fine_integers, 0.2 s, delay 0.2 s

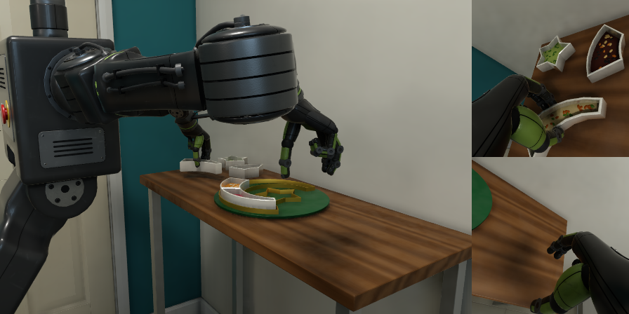R 399 -306 173, -1 1 -100, 98 -17 -1, 78, tips 15 0 125, 24 93 126, 7 93 126, -10 41 66, -21 39 60. L 513 329 54, 0 0 -100, -81 -58 0, 30, tips 15 -22 124, 24 -67 125, 6 -68 125, -10 -41 56, -22 -41 51. Base. Camera -138 -883 360, 53 82 -21, 84 -55 0
39857,-30602,17264,-24008,-20150,11,7778,1490,19,12470,2393,9328,12568,651,9267,12584,-1027,4066,6565,-2118,3887,5950,51335,32883,5423,-27919,14335,33,3027,1510,-2236,12428,2356,-6704,12524,599,-6822,12526,-975,-4133,5643,-2197,-4143,5144,0,0,0

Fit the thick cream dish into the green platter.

39827,-30598,17275,-24003,-20147,0,7757,1492,-17,12468,2393,9380,12558,652,9314,12586,-1037,4058,6519,-2156,3892,6004,52752,30413,10108,-27922,14341,69,1562,1732,-5340,11426,2155,-5199,12123,514,-5221,11938,-1073,-4354,5526,-2178,-4186,5102,-11,-3,0
